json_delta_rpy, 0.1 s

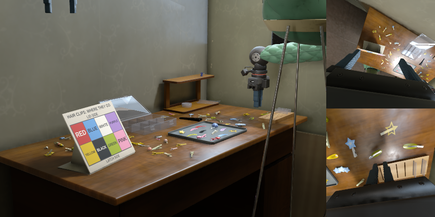R 396 -743 68, 0 0 -100, -23 -97 0, 16. L 849 -7 470, 0 0 -100, 0 -100 0, 110. Base. Camera -112 1153 450, 45 -87 -20, -89 -46 0

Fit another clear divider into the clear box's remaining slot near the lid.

{"right": {"position": {"x": -16.9, "y": -18.1, "z": -0.9}}}
